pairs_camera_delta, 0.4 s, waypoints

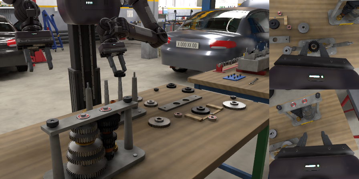R -304 -75 807, 31 92 -23, -85 16 -50, 50. L -65 -86 1063, 33 92 -21, -83 17 -53, 37. Base. Camera 439, -1 -96 -29

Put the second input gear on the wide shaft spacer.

R: position x=+0 y=+0 z=+0 | L: position x=+1 y=+70 z=+21 rotation rx=-0.1 ry=+0.0 rz=+0.1 grip=-10 | base forward=+0 left=+0 turn_left=+0.0
